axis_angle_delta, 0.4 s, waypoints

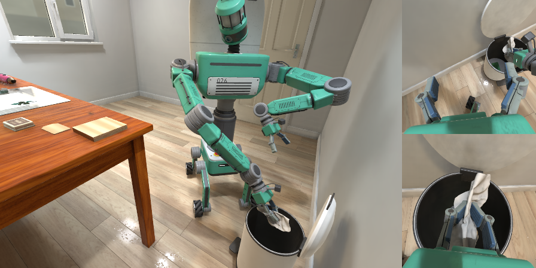R 607 70 390, 63 38 -68, 52 -86 0, 3. L 388 184 603, 61 36 -70, 50 -86 0, 116. Base. Camera 1071 -380 1059, -87 19 -45, 19 98 4

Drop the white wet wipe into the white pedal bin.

right position: 0.7 0.4 -3.3; rotation: 0.02 -0.98 0.20 0.6; gripper: 0.0
left position: 0.0 0.0 0.0; rotation: 1.00 -0.01 -0.04 0.1
base: 0.0 0.0 0.0
